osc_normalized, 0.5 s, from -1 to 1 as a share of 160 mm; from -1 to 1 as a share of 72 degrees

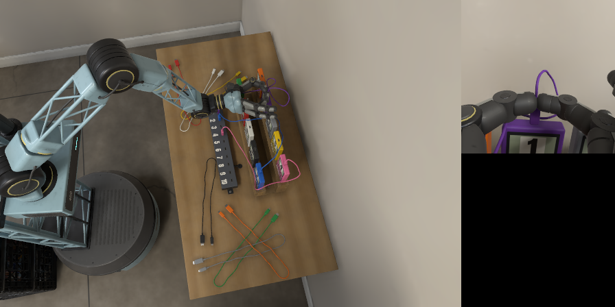R 921 311 262, 99 9 14, 8 -100 5, 0, tips 0 -13 159, 30 95 176, 0 7 161, -30 95 176. Base. Camera 737 -374 1420, 2 35 -94, 100 -6 0

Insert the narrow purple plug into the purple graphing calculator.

[0.002, 0.002, 0.060, 0.000, 0.000, 0.000, 1.00, 0.000, 0.000, 0.000, 0.000, 0.000, 0.000, 0.000, 0.000, 0.000, 0.000, 0.000, 0.000, 0.000, 0.000, 0.000]
